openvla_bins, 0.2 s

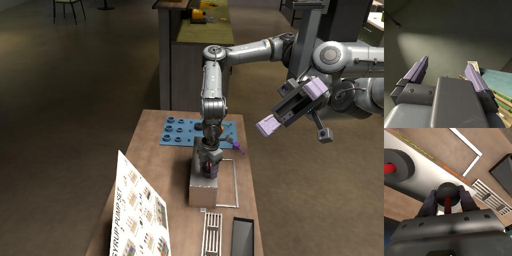R 66 176 1288, -3 85 53, 65 42 -63, 52. L 160 -28 543, -52 24 -82, -61 58 55, 94. Base. Camera 1748, 3 -85 -53

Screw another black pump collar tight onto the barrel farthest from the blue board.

128 128 128 126 176 158 120 128 128 128 128 128 128 255 128 128 128
